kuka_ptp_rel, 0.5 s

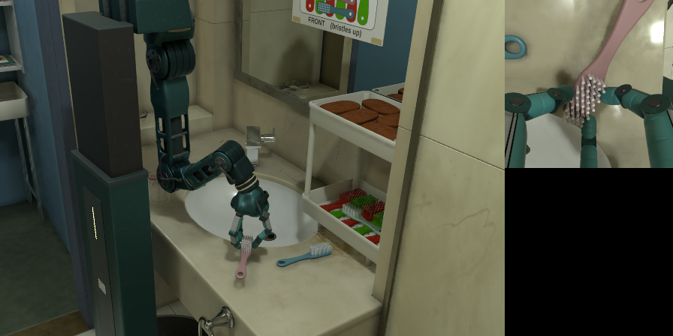R joints 84 -6 134 16 -97 147, 119 -278 56, -14 0 -99, -68 73 10, 34, tips 0 -28 152, 20 12 151, -21 12 151. Torso joints 664. Base. Camera -636 -1215 855, 57 69 -43, 78 -63 3

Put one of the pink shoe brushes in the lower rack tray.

PTP_REL {A1 6.57, A2 4.63, A3 -5.67, A4 31.16, A5 3.29, A6 -10.05}
GRIP(18.7)
SET_thumb({thumb_x 0.0, thumb_y 1.3, thumb_z -0.1})
SET_index({index_x 1.3, index_y -0.8, index_z 1.2})
SET_middle({middle_x -0.5, middle_y -1.7, middle_z 0.4})
